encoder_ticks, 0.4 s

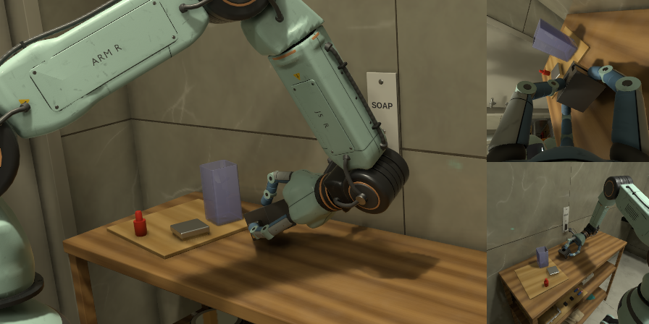R joints 26 51 95 64 83 23, 457 -5 67, 7 93 -36, -2 -36 -93, 52, tips 0 -13 143, 40 20 146, -40 20 146. Torso joints 246. Base. Camera -345 -784 448, 67 70 -25, 70 -71 -10
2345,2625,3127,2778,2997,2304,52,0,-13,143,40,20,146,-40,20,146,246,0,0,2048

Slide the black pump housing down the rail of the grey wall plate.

2346,2631,3124,2779,2995,2307,37,0,-4,139,7,9,135,-7,8,135,247,0,0,2048
